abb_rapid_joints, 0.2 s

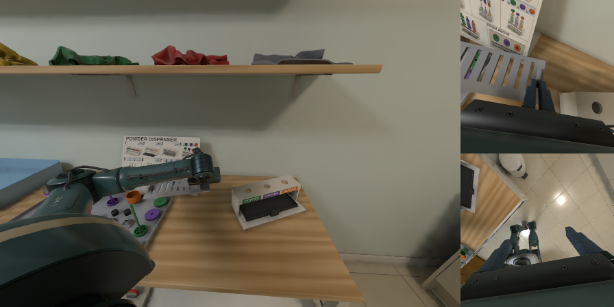R joints 155 38 -125 82 -45 109 -144, 404 -255 497, 0 0 -100, 0 -100 0, 110. L joints 49 73 -53 120 39 -90 -95, 470 423 164, 47 45 -76, 69 -72 0, 7. Torso joints 415. Base. Head 34 27. Camera 105 52 553, 74 50 -45, 56 -83 0
T_ROB_R: MoveAbsJ [155.0,37.9,-124.9,81.5,-44.5,108.6,-144.5], vmax, fine, tool0;
T_ROB_R: g_MoveTo 110.0;
T_ROB_L: MoveAbsJ [49.2,72.6,-53.1,119.8,38.5,-90.4,-94.6], vmax, fine, tool0;
T_ROB_L: g_MoveTo 7.0;
Set_torso [414.6];
Set_base [0.0,0.0,0.0];
Set_head [34.2,26.7];

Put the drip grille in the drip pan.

T_ROB_R: MoveAbsJ [155.1,37.8,-124.8,81.6,-44.4,108.6,-144.4], vmax, fine, tool0;
T_ROB_L: MoveAbsJ [49.2,72.6,-53.1,119.9,38.5,-90.6,-94.7], vmax, fine, tool0;
T_ROB_L: g_MoveTo 0.1;
Set_base [17.1,-30.0,0.0];
